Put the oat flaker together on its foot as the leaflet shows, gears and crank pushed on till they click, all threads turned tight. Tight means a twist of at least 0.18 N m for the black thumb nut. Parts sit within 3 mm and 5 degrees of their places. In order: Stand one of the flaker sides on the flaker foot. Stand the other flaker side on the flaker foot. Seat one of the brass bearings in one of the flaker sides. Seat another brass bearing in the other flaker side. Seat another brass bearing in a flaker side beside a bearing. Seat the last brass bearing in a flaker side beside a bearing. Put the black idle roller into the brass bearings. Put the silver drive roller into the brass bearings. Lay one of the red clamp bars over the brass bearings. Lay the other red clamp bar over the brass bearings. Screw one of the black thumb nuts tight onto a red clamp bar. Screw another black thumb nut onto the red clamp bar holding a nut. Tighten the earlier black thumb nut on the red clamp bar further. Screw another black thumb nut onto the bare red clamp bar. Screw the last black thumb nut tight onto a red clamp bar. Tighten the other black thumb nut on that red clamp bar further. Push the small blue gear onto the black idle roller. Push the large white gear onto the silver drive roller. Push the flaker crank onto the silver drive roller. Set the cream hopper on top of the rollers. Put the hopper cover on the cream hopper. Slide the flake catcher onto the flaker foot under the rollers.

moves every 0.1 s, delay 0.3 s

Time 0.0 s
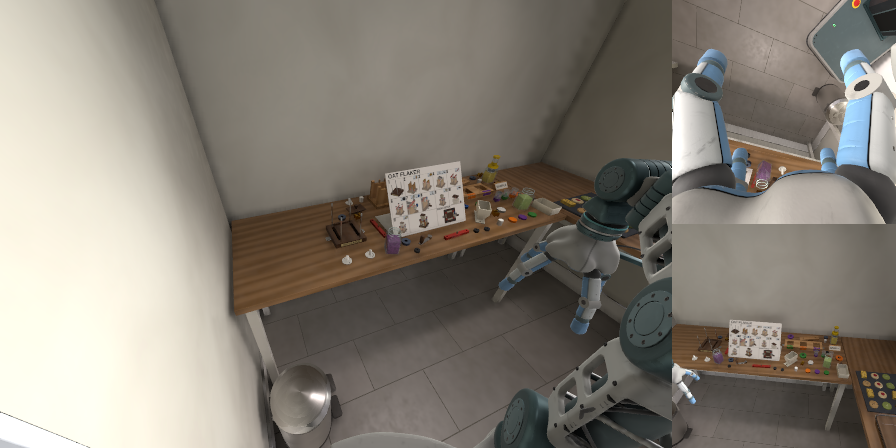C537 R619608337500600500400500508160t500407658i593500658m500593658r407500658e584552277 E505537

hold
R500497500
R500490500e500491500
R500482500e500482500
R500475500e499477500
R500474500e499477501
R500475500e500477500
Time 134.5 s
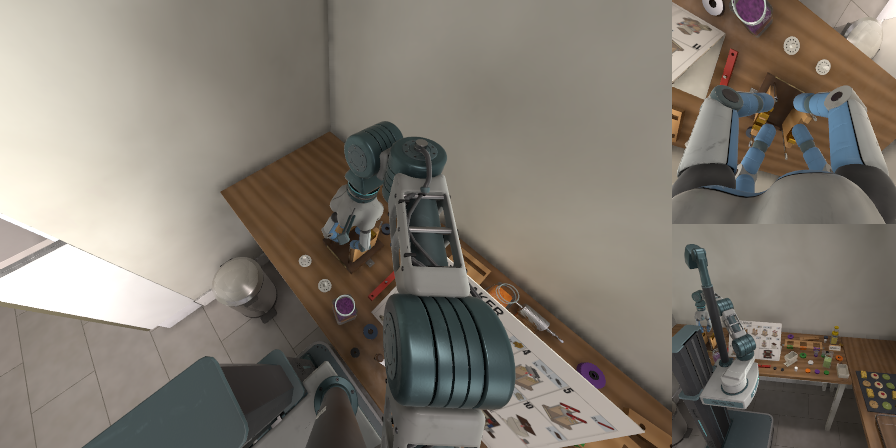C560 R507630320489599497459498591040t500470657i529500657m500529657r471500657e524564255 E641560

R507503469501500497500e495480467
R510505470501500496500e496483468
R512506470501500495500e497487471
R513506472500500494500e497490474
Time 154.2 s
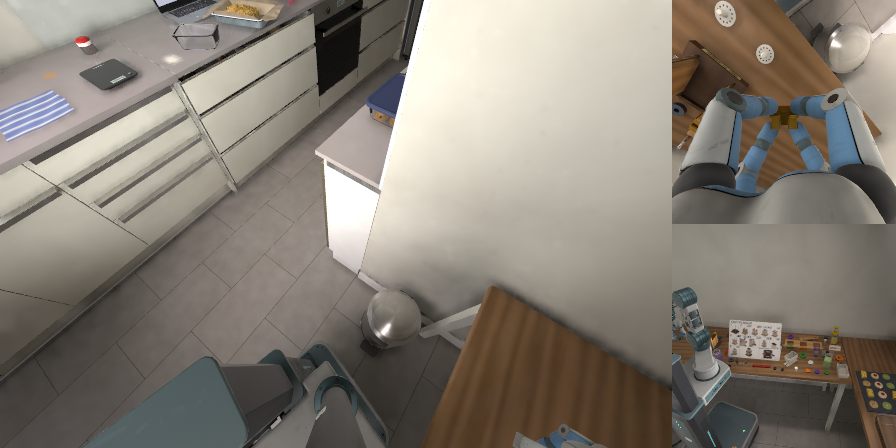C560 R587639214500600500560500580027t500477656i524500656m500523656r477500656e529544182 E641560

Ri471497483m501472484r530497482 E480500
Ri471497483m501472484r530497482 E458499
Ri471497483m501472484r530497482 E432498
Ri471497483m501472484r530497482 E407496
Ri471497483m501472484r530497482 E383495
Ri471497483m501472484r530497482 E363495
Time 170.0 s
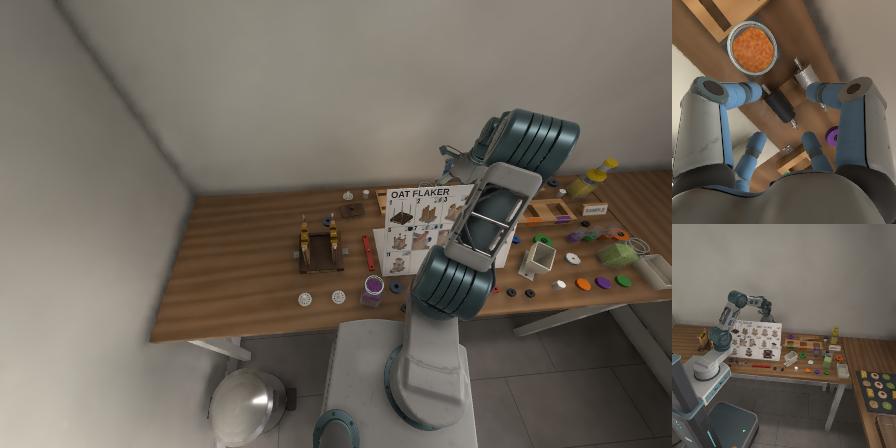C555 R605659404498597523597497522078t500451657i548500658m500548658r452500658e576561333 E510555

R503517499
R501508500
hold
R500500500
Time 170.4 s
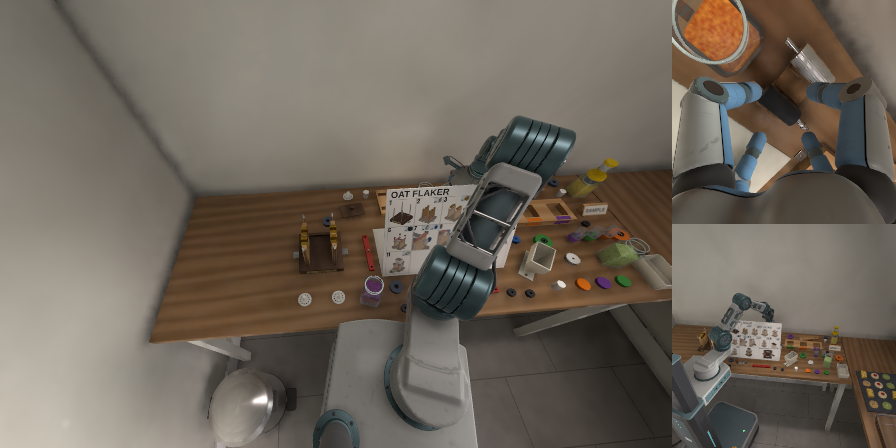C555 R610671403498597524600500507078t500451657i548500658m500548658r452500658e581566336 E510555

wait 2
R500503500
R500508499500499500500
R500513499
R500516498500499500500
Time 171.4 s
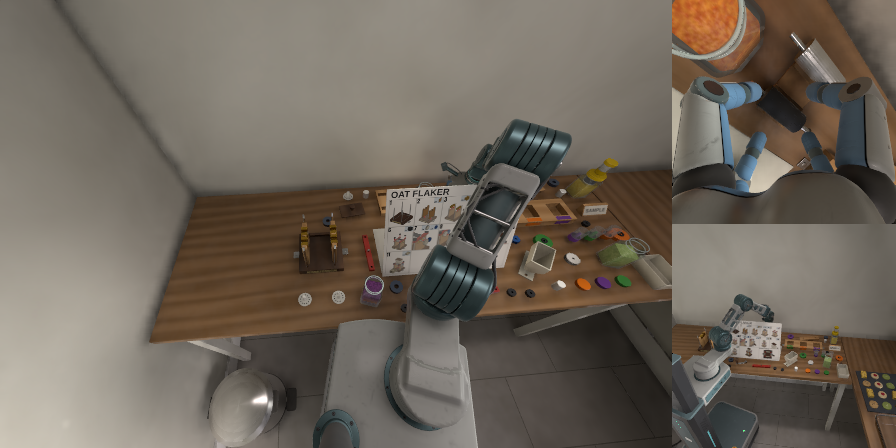C555 R610677403498597524600500508078t500451657i548500658m500548658r452500658e583569338 E510555

hold
R500501500
Rt500506501i494500500m500494500r507500500
Rt500512500i488500500m500489500r512500500
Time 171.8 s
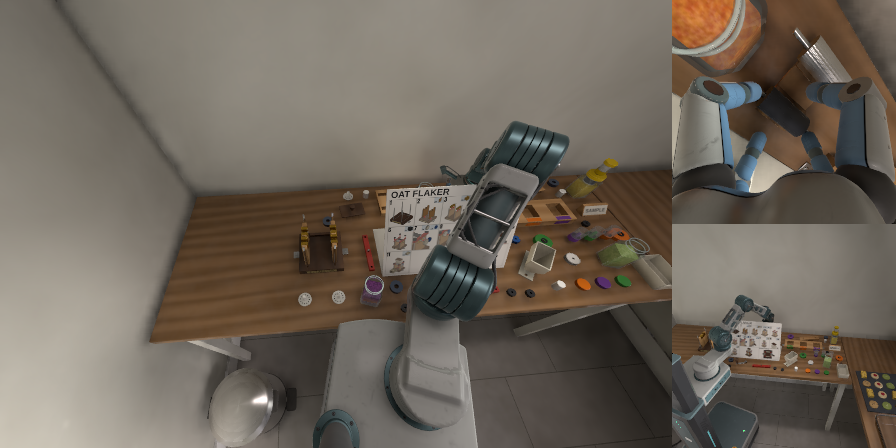C555 R610680403498597524600500509078t500451657i548500658m500548658r452500658e584570339 E510555

hold
Rt500504499i492500498m500492498r508500498
Rt500508497i488500496m500484495r513500495
Rt500512495i483500493m500477492r517500493
Rm500478492
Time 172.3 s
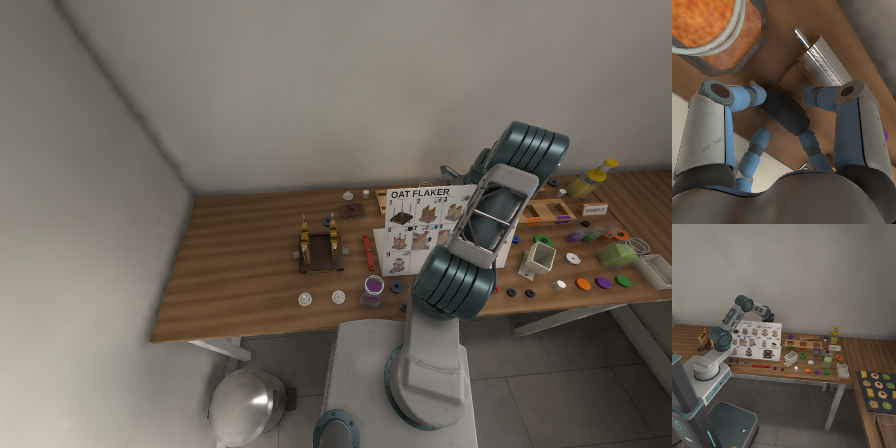C555 R610680403498597524600500509065t500458658i539500658m500543658r461500658e584570339 E510555

Rt500516496i489500496m500476492r511500496
Rt500516496
hold
hold
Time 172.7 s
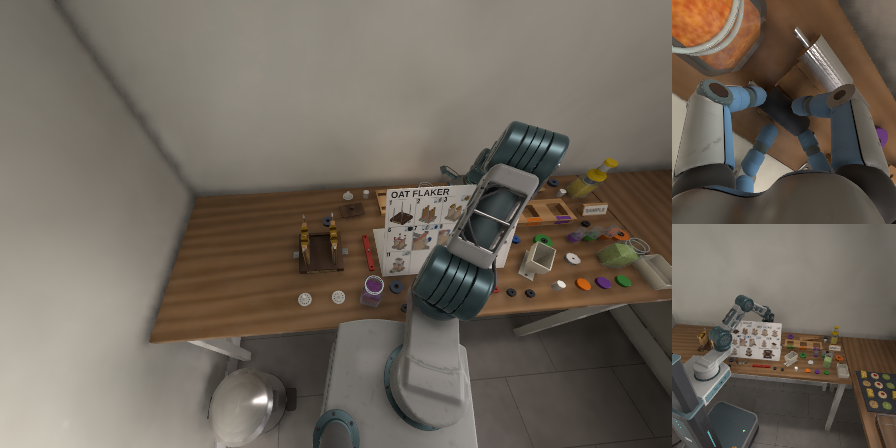C555 R610680403498597524600499508063t500458657i524500652m500541657r476500652e584570339 E510555

R500496500
R500491500
R500479500
R500467500499500500500
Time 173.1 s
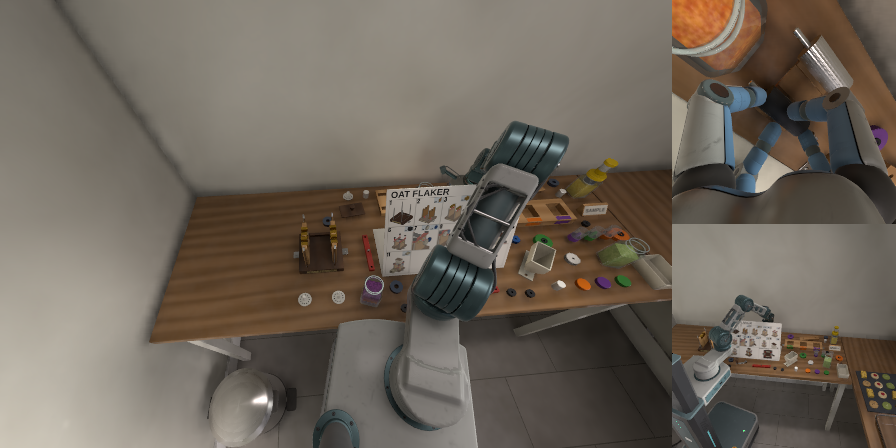C555 R610680403498597524600500508063t500459657i518500650m500541657r482500650e584570339 E510555

R500454500498500499500
R500446501497500499500
R500442501497500499500
R500441500497500499500
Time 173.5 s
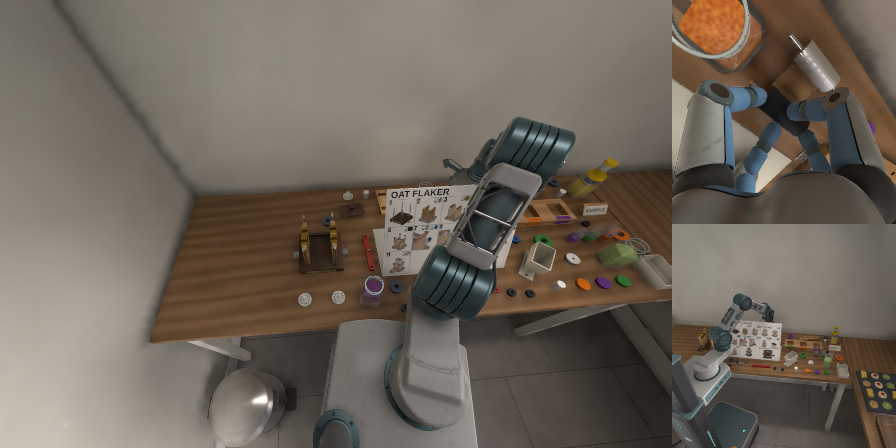C555 R610670402498597523600500509063t500459657i518500650m500541658r482500650e582567337 E510555

R499441500497500499500
R497443500496500499500
R487454499496500499500
R475466498497500499500
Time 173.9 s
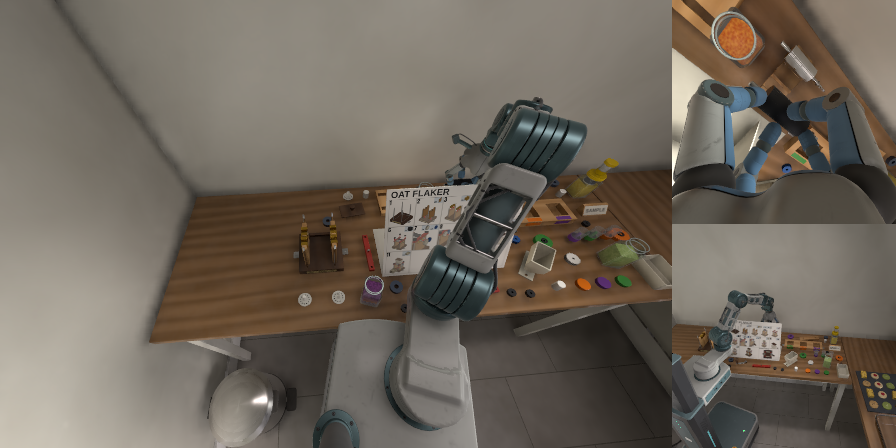C555 R610646402500598519600498509063t500459657i518500650m500541658r482500650e577560331 E510555

R460480497497500499500
R449491495496500499500
R444498494496500499500
R443498494496501499500
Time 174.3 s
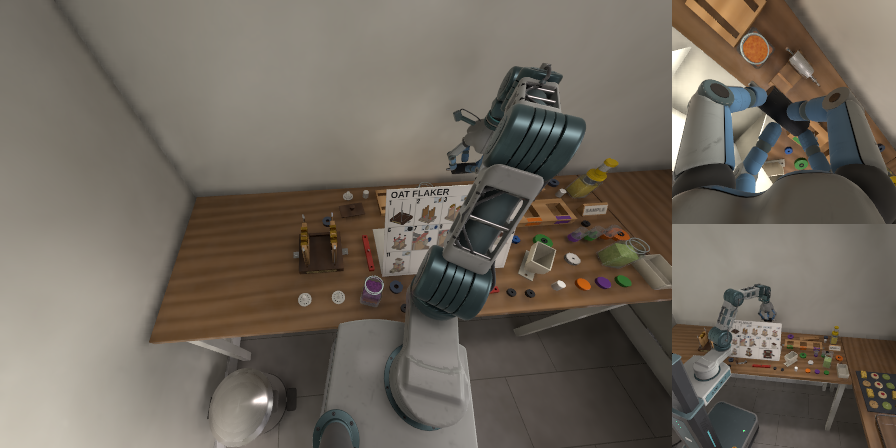C555 R603629402502599514600497509063t500459657i518500650m500541658r482500650e572556328 E510555

R443498494496501499500
R442499494496500499500
R443499494497500499500
R443498494497500499500
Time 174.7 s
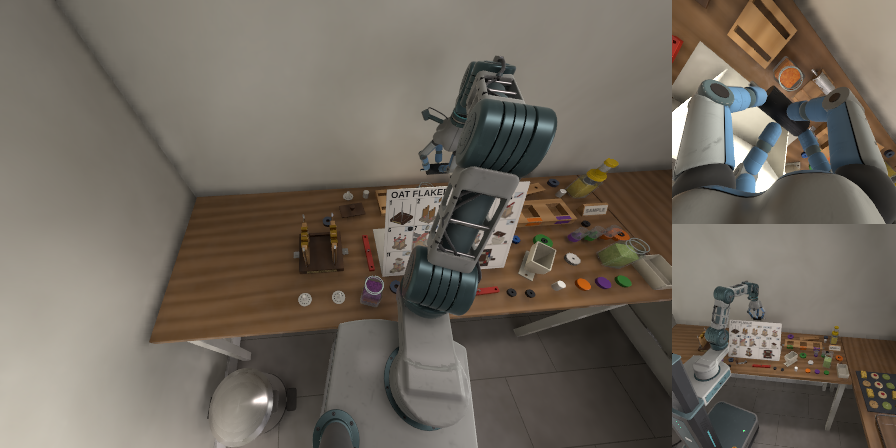C555 R579628399503600509600496508063t500459657i518500650m500541658r482500650e558552325 E510555

R443498493496500499500
R443499493496500499500i501500501m500475492r499500501
R446501489497500499500
R448503483497500499500
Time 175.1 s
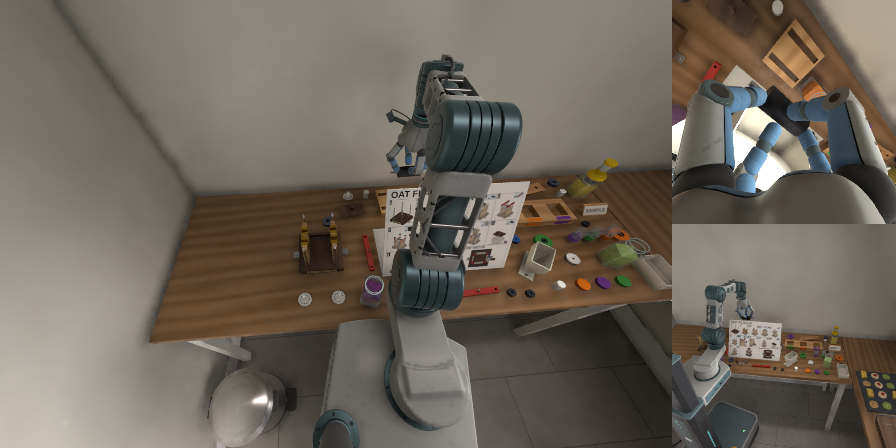C555 R554629396505600504600495508063t500459657i518500650m500541658r482500650e545551324 E510555

R451506476496500499500
R453510471496499499500
R455512468496500499500
R456511467497500499500
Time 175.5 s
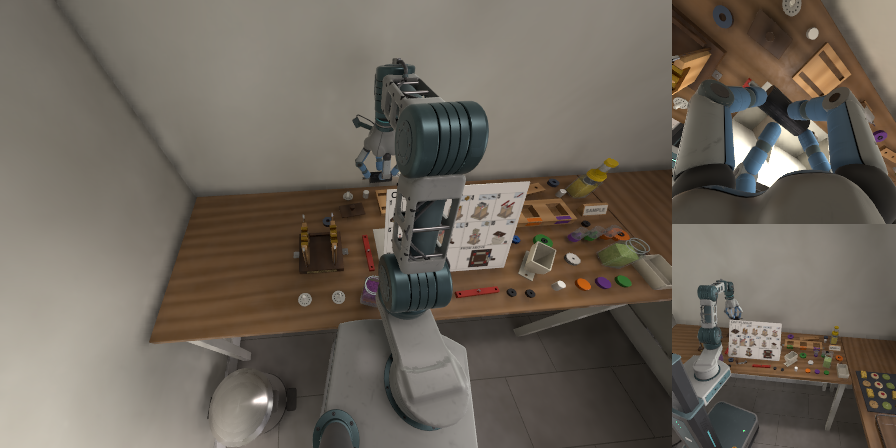C555 R532630391507600499599493508063t500459657i519500651m500541658r481500651e534550322 E510555

R456511467497500499500
R455512467496500500500
R455512467496500500500
R456512468496500499500
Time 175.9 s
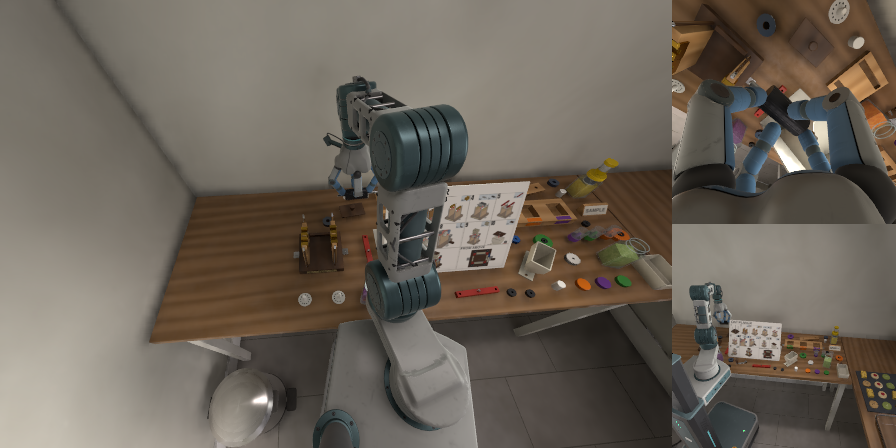C555 R512636377509599494599492509063t500459657i519500651m500541658r481500651e525549315 E510555

R462513472497500499500
R469515477497500500500
R481514486
R492511493
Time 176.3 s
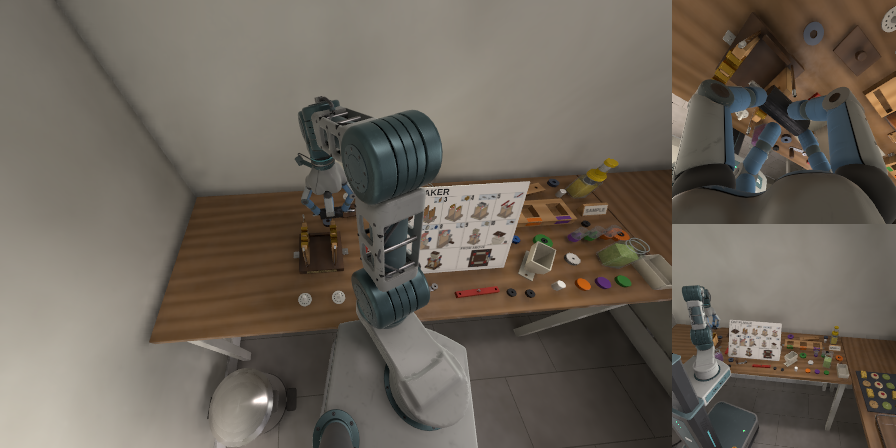C555 R493642363510599488599491509063t500459657i519500651m500541658r481500651e516549311 E510555

R498505498500500500500
hold
hold
hold
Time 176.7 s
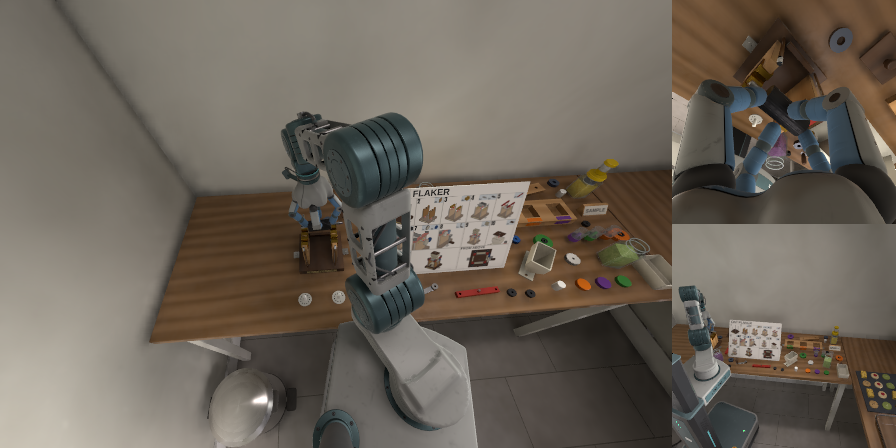C555 R486648357510599487599491509063t500459657i519500651m500541658r481500651e511549310 E510555

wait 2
R500501500t500515496m500474491r501500500
R500503500
R498504500501500499500
R497503500
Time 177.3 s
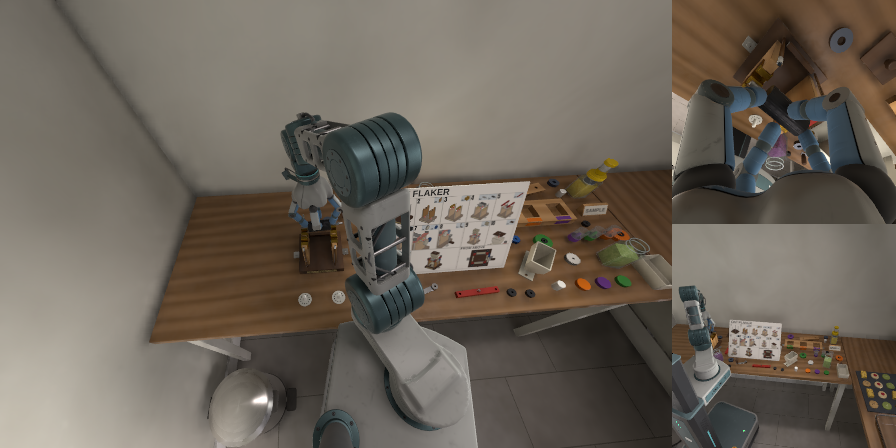C555 R486648357510599487599491509063t500459657i519500651m500541658r481500651e510550310 E510555

R497503500
R498503500500500501500t500514496i501500500m500476491r499500500
R500502500499500503500
R503502500499500505500
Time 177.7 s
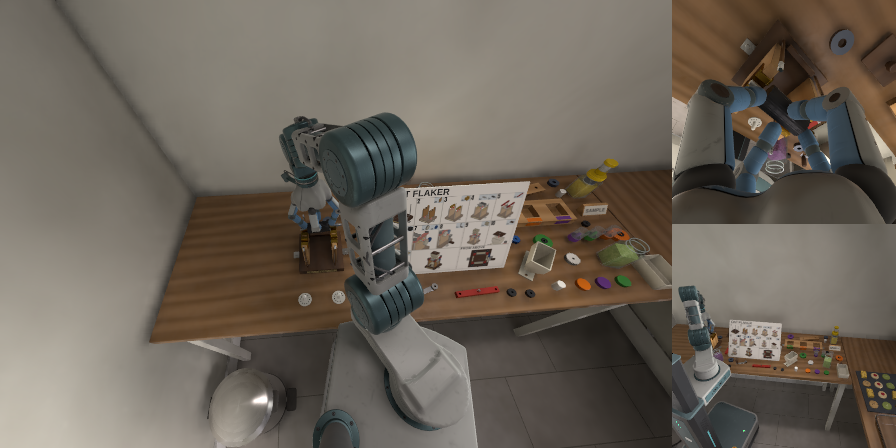C555 R486650358511599487599490509063t500459657i519500651m500541658r482500651e509550311 E510555

R504502500500500506500
R503501500500500506500
Rt500515496i499500500m500475491r501500500
hold
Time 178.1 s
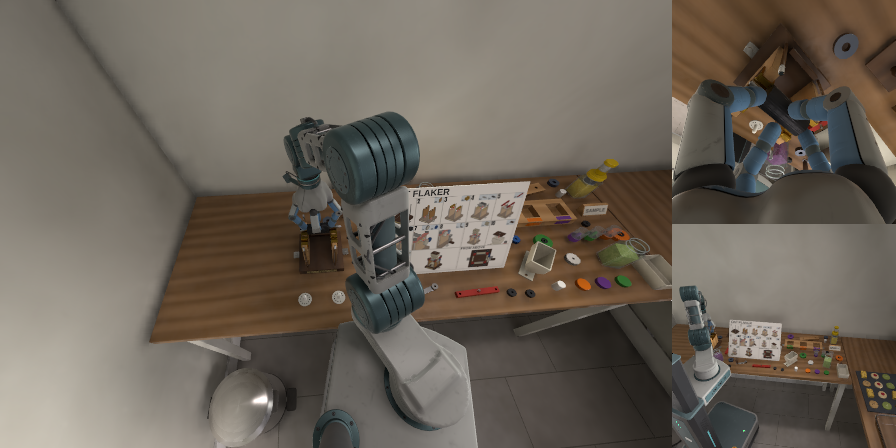C555 R486652358506599486599495509063t500459657i520500651m500541658r481500651e510550312 E510555

hold
R501503500
R501506500500500501500
R501505500t500514496i501500500m500476491r499500500
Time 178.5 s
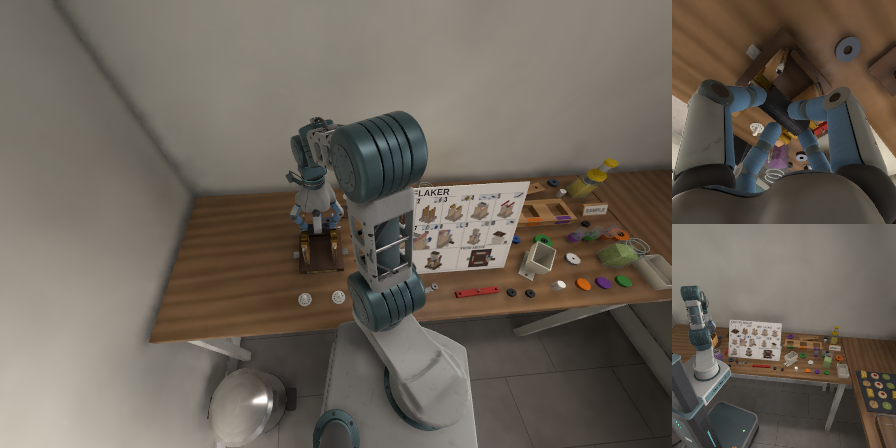C555 R486652358502599486600499509063t500459657i519500651m500541658r482500651e512550312 E510555

hold
hold
hold
R500499500t500508498m500488496
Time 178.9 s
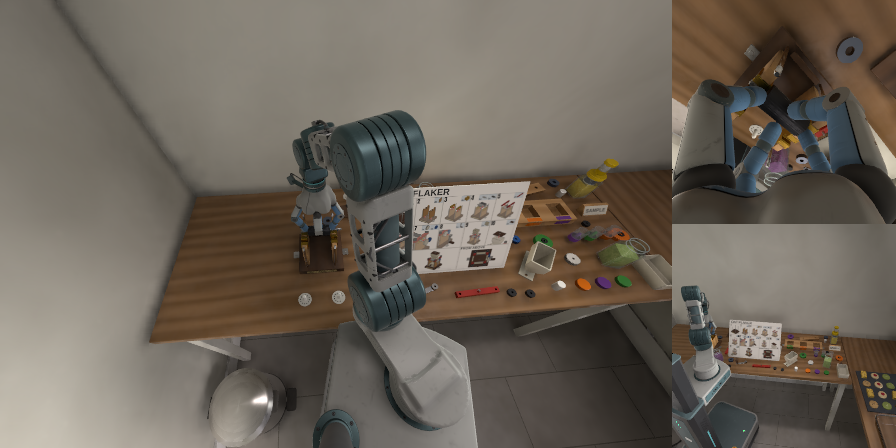C555 R486655358501599486600500509063t500459657i520500651m500541658r482500651e512550313 E510555

Rt500501500m500501500
R501500500t500498500i502500500m500502500r498500500
Rt500496500i504500501m500504500r496500501
Rt500493500i515500503m500505500r485500503
Rt500494500i518500505m500505500r481500505
Rt500499500i518500505m500505500r481500505
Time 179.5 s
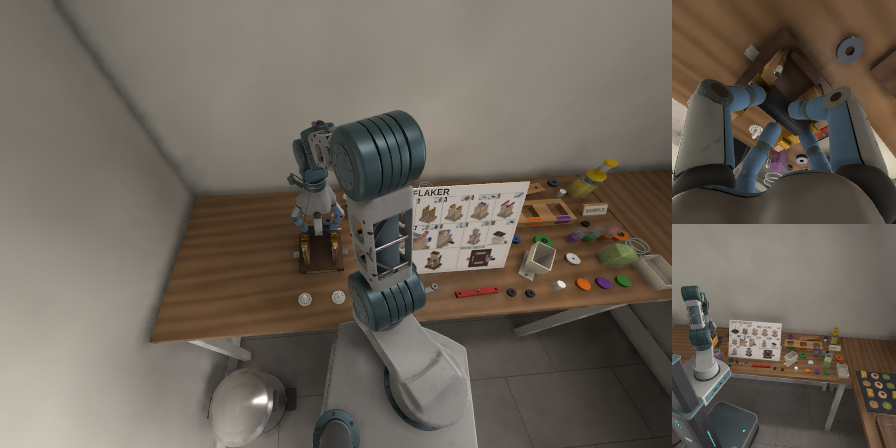C555 R486655358501599487600500509067t500457658i521500651m500543658r480500651e512550313 E510555

Rt500503500i512500503r487500503
R500499500i507500502r492500502
Ri504500501
R500499500m500498500r497500501
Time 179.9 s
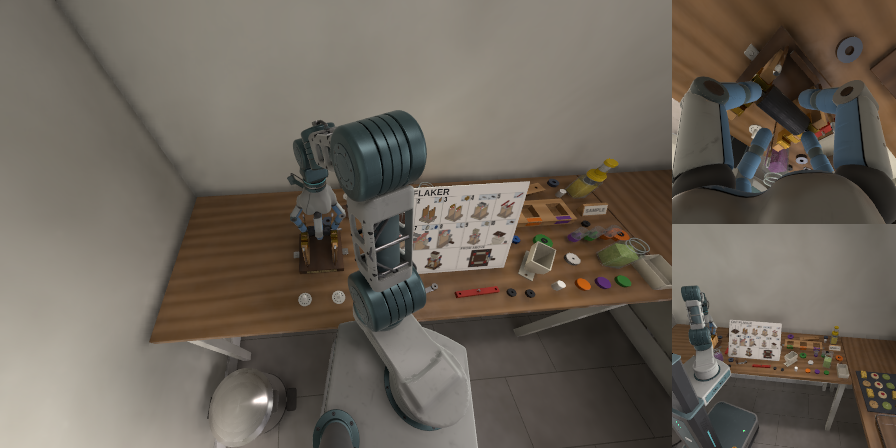C555 R486655358501599487600500509077t500452658i539500656m500548658r461500656e512550313 E510555

R500498500i502500500m500496500r498500500
hold
hold
R500499500
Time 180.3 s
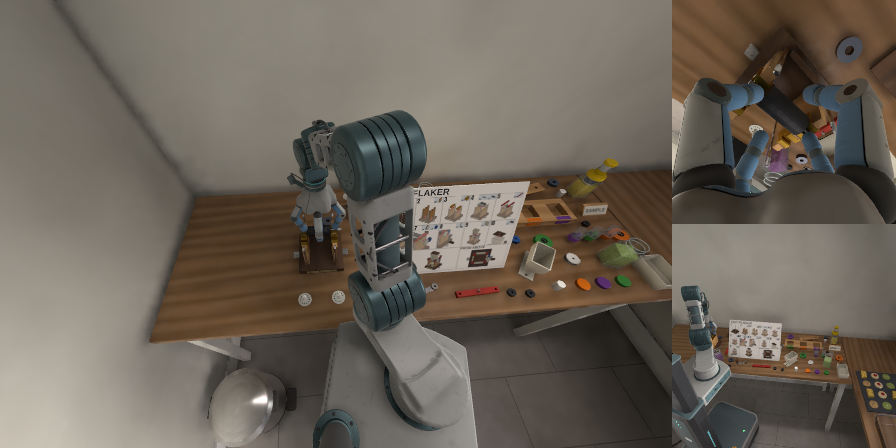C555 R486654358501599486600500509075t500454658i544500657m500548658r456500658e512550313 E510555

hold
hold
R500495500t500497500i503500500m500503500r497500500
R501490501
R503484505
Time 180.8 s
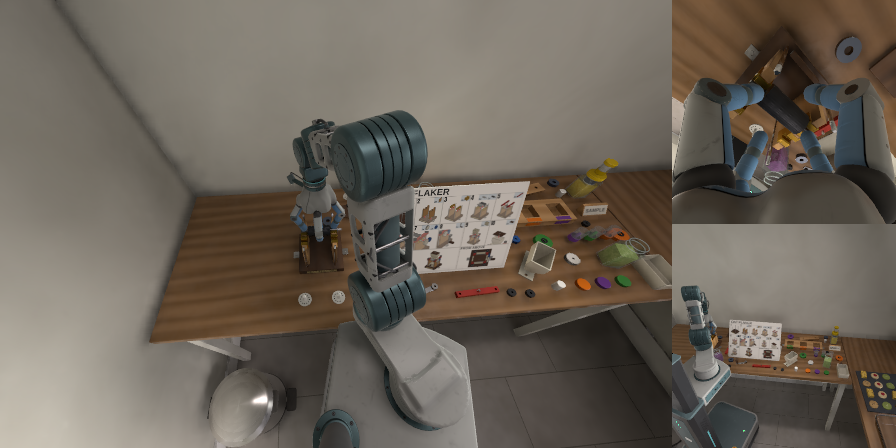C555 R486654358501599487600500509072t500454658i545500657m500546658r455500657e512550313 E510555

R508482510
R518487519501500500500
R528495527502500500500
R536501534502500500500
